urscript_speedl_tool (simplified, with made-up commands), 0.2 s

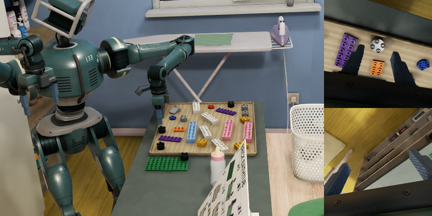R -451 619 1513, 0 100 -1, 62 1 78, 110. L -69 874 1900, 0 100 0, 12 0 99, 50. Base. Camera 945, -3 40 92, 100 7 0

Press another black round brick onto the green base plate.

right: speedl(in_tool([0.000, 0.000, 0.000, 0.00, 0.00, 0.00]), a=5)
right: rq_move(0)
left: speedl(in_tool([-0.001, 0.004, 0.029, 0.00, 0.00, 0.00]), a=5)
left: rq_move(139)
set_base([0.000, 0.000, 0.00])
